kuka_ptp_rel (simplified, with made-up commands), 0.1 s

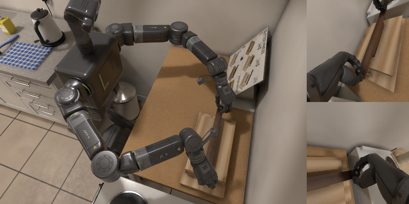R joints 85 39 -83 79 49 -85 79, 622 -283 147, 0 1 -100, 79 -62 0, 23, tips 14 28 124, 24 67 125, 6 66 124, -10 42 56, -22 41 51. L joints 87 26 -84 70 84 -55 1, 623 78 147, 0 1 -100, -74 67 1, 23, tips 15 -29 124, 24 -66 124, 6 -67 125, -10 -42 56, -22 -41 51. Torso joints 317. Base. Camera 561 -573 1045, -25 53 -81, 94 34 -6

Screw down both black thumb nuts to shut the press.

R: PTP_REL {A1 -0.08, A2 -2.75, A3 0.49, A4 -3.54, A5 -0.57, A6 -4.34, A7 5.44}
R: GRIP(7.9)
L: PTP_REL {A1 -0.68, A2 -2.00, A3 2.45, A4 -5.30, A5 4.69, A6 -3.94, A7 -12.54}
L: GRIP(8.0)
